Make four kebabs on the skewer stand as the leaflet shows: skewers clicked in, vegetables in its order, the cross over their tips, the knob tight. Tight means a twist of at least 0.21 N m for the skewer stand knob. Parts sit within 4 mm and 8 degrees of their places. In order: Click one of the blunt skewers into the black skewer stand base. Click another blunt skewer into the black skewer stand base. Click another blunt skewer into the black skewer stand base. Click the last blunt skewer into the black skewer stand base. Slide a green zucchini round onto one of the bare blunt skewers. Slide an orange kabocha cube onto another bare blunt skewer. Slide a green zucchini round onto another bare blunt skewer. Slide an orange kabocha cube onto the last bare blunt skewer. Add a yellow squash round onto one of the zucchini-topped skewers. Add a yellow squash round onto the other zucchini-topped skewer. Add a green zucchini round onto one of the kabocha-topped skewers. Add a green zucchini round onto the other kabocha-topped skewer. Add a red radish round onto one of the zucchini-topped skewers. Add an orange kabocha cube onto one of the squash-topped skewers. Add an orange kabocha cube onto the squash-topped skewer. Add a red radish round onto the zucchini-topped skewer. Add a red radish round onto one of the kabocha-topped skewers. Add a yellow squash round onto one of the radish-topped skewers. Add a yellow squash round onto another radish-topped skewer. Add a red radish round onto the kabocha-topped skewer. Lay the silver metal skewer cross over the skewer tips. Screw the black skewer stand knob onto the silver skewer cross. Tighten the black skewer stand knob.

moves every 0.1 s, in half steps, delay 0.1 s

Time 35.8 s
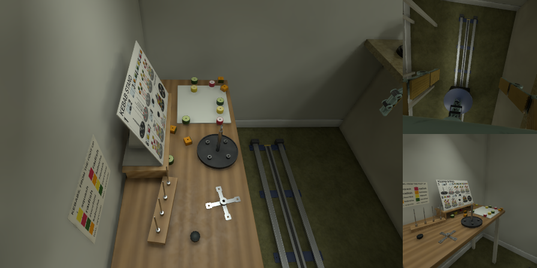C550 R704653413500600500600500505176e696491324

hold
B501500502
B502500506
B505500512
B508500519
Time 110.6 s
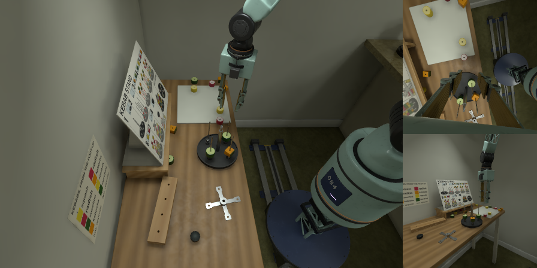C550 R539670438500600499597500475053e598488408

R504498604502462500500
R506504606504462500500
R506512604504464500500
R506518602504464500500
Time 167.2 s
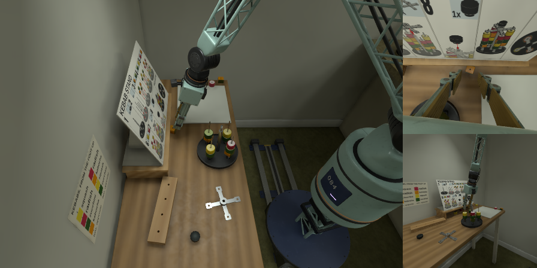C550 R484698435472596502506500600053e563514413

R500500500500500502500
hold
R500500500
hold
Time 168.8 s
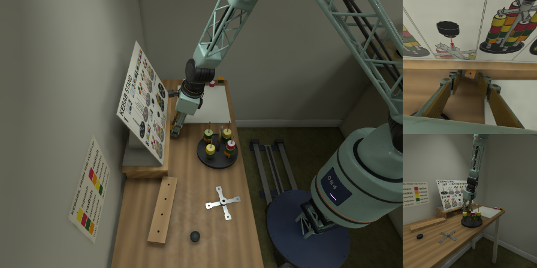C550 R480711435470595502507500600053e554524415

R498498500500500500460
R502500500500500500464
hold
hold
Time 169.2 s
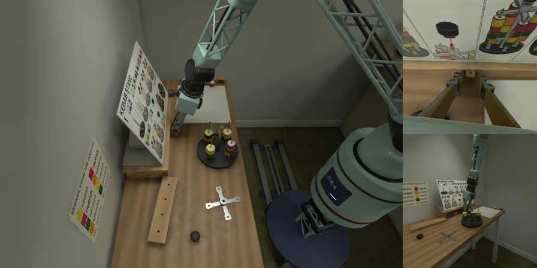C550 R480711435470596502507500600030e554524415

hold
R508488500
R520472500500498500500
R538450497500490500500
R554440493500480500500
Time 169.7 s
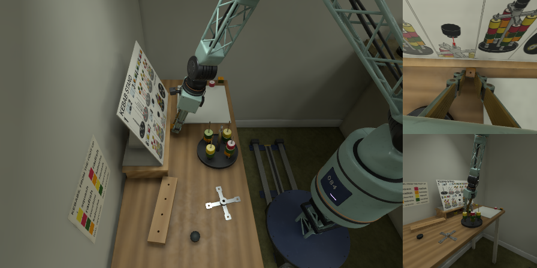C550 R483707435470595502505500600030e557522415

R566426490498470498500
R572420488498464498500
R578422486498462496500
R578424482498460496500
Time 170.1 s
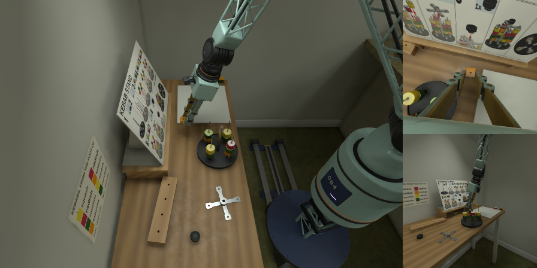C550 R496690433469595496483499599030e571508415

R580426480498460496500
R582426478498460496500
R583430476498460496500
R585434474496460496500
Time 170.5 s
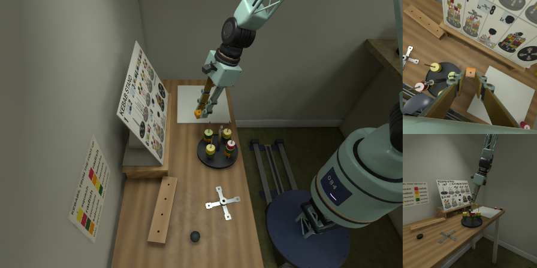C550 R513674429471595489456498590030e589494413

R587444470496460496500
R589456470498462494500
R583482470498466494500
R571504474498470494500
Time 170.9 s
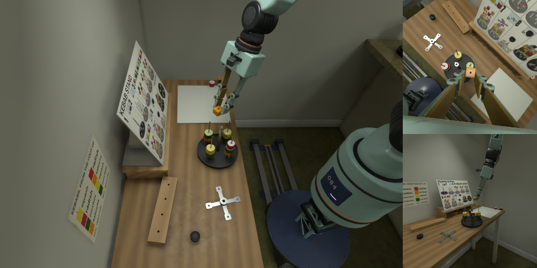C550 R531663423476595481433498574030e606484409

R548522483498478496500
R528526491498484496500
R512518496
hold
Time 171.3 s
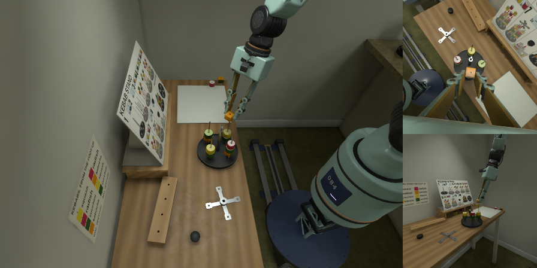C550 R540667420480595477423499564030e608483410

hold
hold
R502506504
R504510506
